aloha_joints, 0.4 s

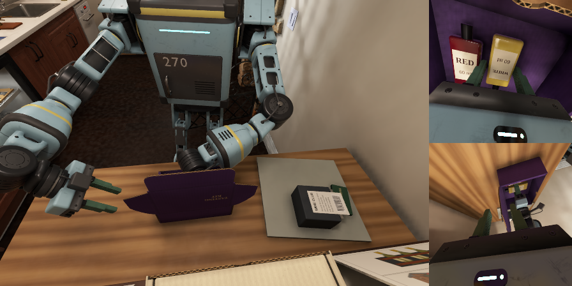R joints 85 12 -48 34 90 -93 -83, 616 -115 1028, -13 63 -76, -98 -18 2, 41. L joints 76 15 -85 72 68 -81 70, 500 73 839, 0 0 -100, -21 98 0, 58. Torso joints 504. Base. Camera 819 153 1495, -67 -4 -74, -8 100 2
[1.323, 0.270, -1.489, 1.257, 1.182, -1.407, 1.214, 0.52, 1.480, 0.206, -0.841, 0.593, 1.565, -1.631, -1.445, 0.37, 0.504, 0.000, 0.000, 0.000]

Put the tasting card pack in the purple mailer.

[1.419, 0.317, -1.456, 1.381, 1.254, -1.515, 1.267, 0.52, 1.479, 0.204, -0.841, 0.587, 1.565, -1.630, -1.449, 0.37, 0.504, 0.000, 0.000, 0.000]
